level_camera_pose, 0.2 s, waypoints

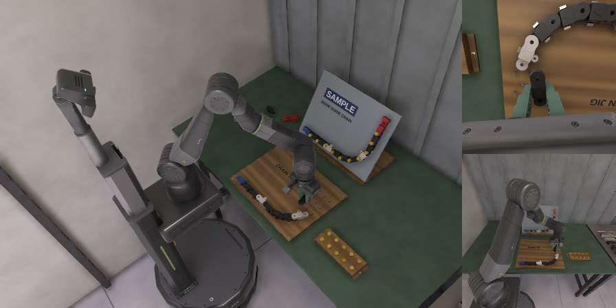R 85 1321 868, 0 100 1, -70 -1 71, 21. Base. Camera 1393, -12 76 64, 99 15 0
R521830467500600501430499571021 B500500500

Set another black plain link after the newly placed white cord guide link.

R524833461500600500439500580012
